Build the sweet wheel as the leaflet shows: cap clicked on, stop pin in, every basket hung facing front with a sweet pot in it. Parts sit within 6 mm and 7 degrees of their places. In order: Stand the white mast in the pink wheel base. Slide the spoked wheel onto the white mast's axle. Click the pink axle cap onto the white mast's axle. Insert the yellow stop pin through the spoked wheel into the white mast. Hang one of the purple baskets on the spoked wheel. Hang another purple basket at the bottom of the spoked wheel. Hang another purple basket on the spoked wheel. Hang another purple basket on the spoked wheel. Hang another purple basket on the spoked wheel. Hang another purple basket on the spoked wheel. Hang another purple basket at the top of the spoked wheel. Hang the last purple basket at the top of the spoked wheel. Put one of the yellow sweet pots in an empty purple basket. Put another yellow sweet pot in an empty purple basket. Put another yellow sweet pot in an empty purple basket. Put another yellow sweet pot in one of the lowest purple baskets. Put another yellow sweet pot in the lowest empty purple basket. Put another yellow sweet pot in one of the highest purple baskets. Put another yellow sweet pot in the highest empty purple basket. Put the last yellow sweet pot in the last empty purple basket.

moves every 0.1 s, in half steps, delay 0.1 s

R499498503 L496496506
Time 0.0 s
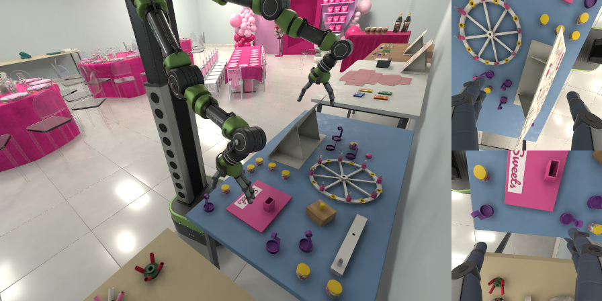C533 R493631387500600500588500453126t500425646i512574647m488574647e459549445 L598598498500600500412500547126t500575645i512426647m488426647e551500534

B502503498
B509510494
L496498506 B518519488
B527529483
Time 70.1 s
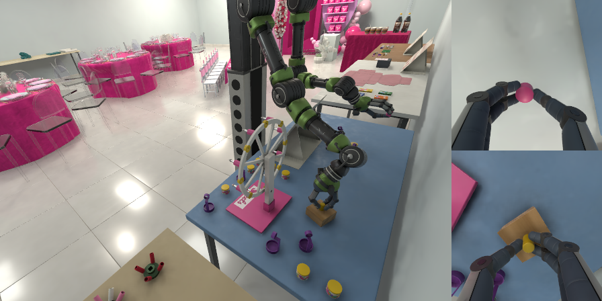C533 R580666397500600499600500503007t500487645i512511646m488512646e556574465 L680617487572520434516588544017t500516644i512482645m488482646e599591594

Rm500491497
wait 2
R500488503 L499488508496498501500
R500476503 L496472515488494501500
R500464503 L490444531477490502500
R500456503 L485416545464484501500
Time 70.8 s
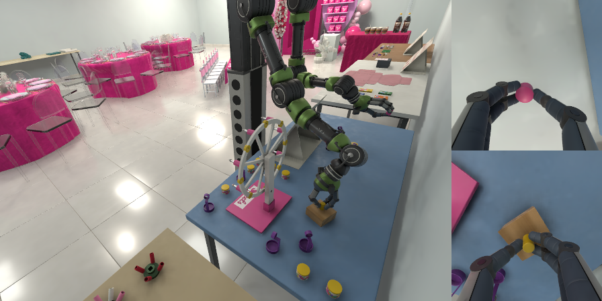C533 R580665397500600499600500503007t500487645i512511646m488512647e555575466 L680615488573518435515590542017t500516644i512482645m488482646e599591595

R497446502498498501500 L479386561451480503500
R495438503496496501500 L476364570442478504500
R487422502485492506500 L475362572439478504500
R475402503471490511500 L476372566442482504500t500482492m500517493
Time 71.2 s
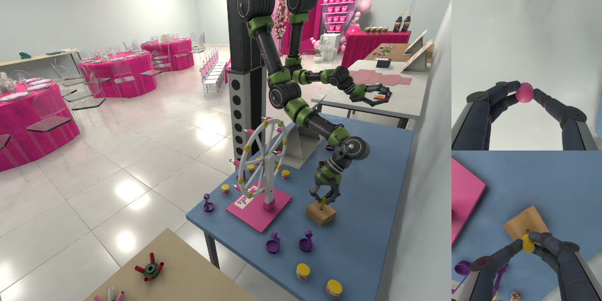C533 R579657397500600498600500504007t500487645i512512646m488512647e553577469 L678598497580504440510597520017t500516644i512482645m488482646e595591603

R458378503459490519500i500491496m500490496 L481400553453486503500
R441356503454494525500t500511495i500490496m500489495 L486428539468490503500
R427340505449500528500t500513494i500489495m500487495 L493458525481494501500
R421334506447506530500t500514494i500488495
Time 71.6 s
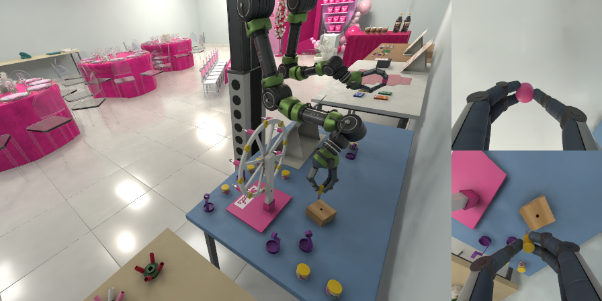C533 R573639397492597478599510508007t500487645i512511646m488512646e548584480 L675583505584493446507600497017t500516644i512482645m488483645e591589611

R418334509447512530500
R416334510446516528500 L500496503
R414334514445520526500
R412336518443522523500
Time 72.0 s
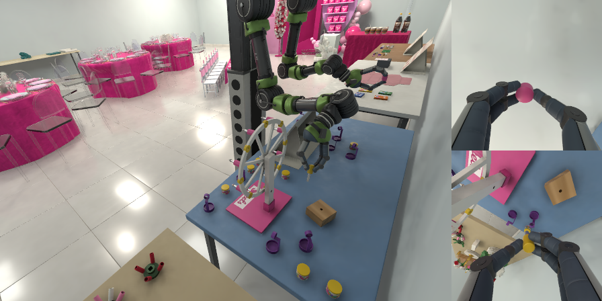C533 R561614397477585454597525498007t500488644i512511646m488511647e542588490 L675581506584491447507600495017t500516644i512482645m488483645e590589612

R408338523442524519500
R406342527441526517500
R399348534442528514500
R392356541442530511500
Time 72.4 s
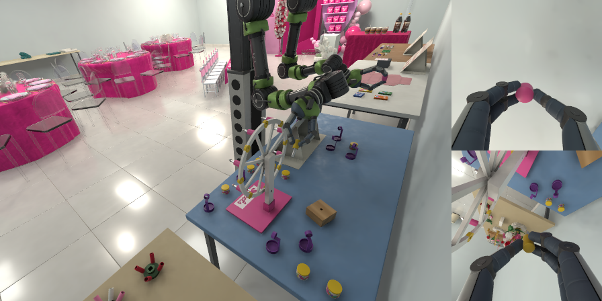C533 R547589400462566435593531478007t500488644i512511646m488511647e538589496 L675581506584491447507600495017t500516644i512482645m488483645e590589612

R382372551443532506500
R372392561448534502500
R366426570460536499500
R366462577475534496500
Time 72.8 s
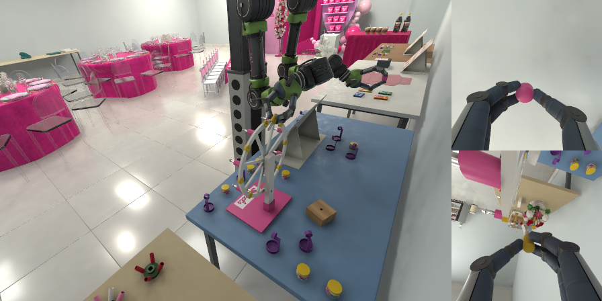C533 R529569407450545426586523455007t500488644i512511646m488511647e533590503 L675581506584491447507600495017t500516644i512482645m488483645e590589612

R371508581495532489500
R376546585513528484500
R389582585528522478500
R400606587539518472500
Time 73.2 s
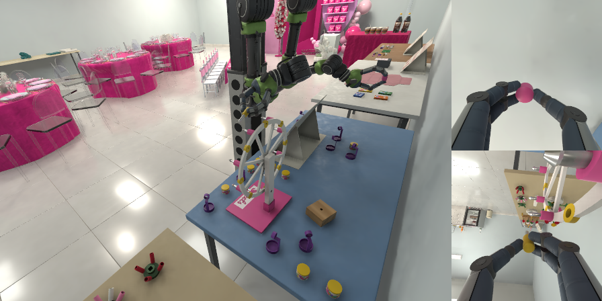C533 R509570419441546434579517441007t500488644i512511646m488511647e527591512 L675581506584491447507600495017t500516644i512482645m488483645e590589612

R416626589546514468500
R429638587548512461500
R442646587548512457500
R452652588544514452500
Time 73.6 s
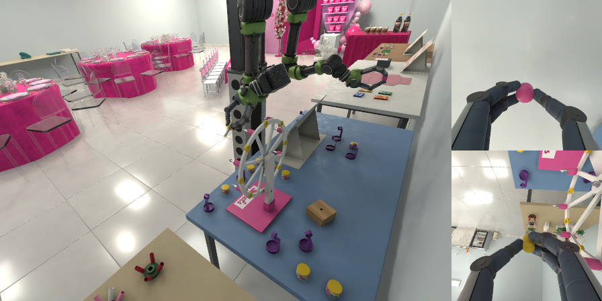C533 R496590432447569451578518440007t500488644i512511646m488511647e524590525 L675581506584491447507600495017t500516644i512482645m488483645e590589612

R463654590540518450500
R468656591536522450500
R477656592533526450500
R480656593530528452500
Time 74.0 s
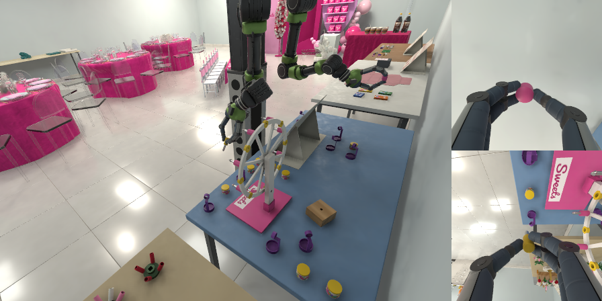C533 R490614446464589472576511436007t500488644i512511646m488511647e528588532 L675581506584491447507600495017t500516644i512482645m488483645e590589612

R485656594527532452500
R488654594525536456500
R490642587521536461500
R494626578517536466500
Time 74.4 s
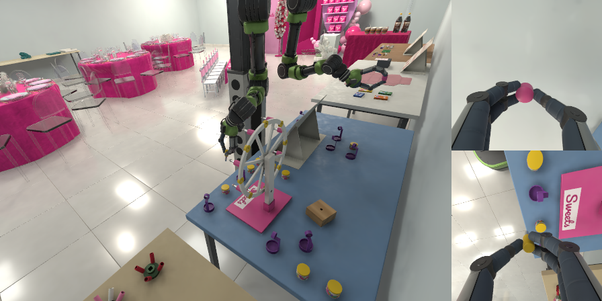C533 R488639460484598490566503425007t500488644i512511646m488511647e535588534 L675581506584491447507600495017t500516644i512482645m488483645e590589612

R496596561513528474500
R498568543509522481500
R498540526t500513494m500487494
hold
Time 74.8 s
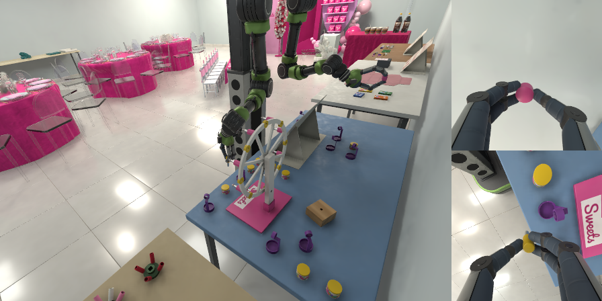C533 R488654469498600499554500416007t500488644i512511646m488511647e538588531 L675581506584491447507600495017t500516644i512482645m488483645e590589612

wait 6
R500500500
hold
hold
B499499500
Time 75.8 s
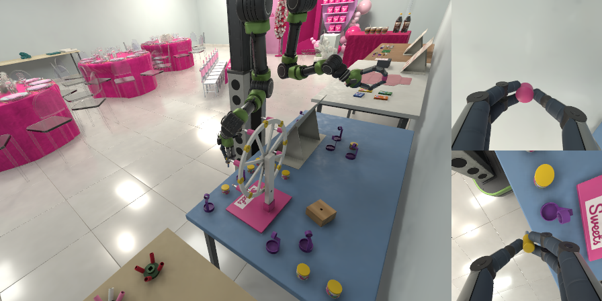C533 R488656470499600500553500415006t500488644i512511646m488511646e538588531 L675581506584491447507600495017t500516644i512482645m488483645e590589612

B497495500
B494488500
B491481500
B487475500
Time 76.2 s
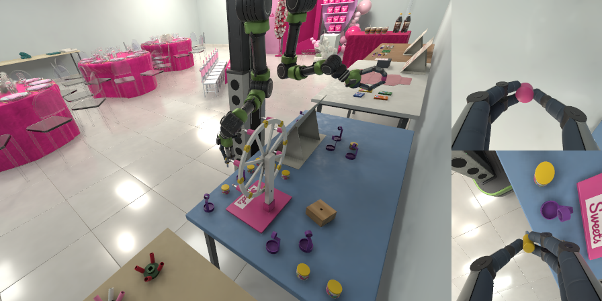C533 R486655470498600499553500415006t500488644i512511646m488511646e536588530 L673581505584491447507600495017t500516644i512482645m488483645e588589611

B484469500
B481463500
B479458500
B476454501
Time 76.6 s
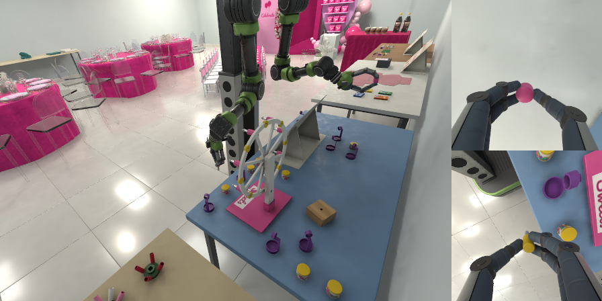C533 R473656464499600499553500415006t500488644i512511646m488511646e523588524 L660581499584491447507600495017t500516644i512482645m488483645e575589605

B474449501
B471445501
B470441500
B468438500
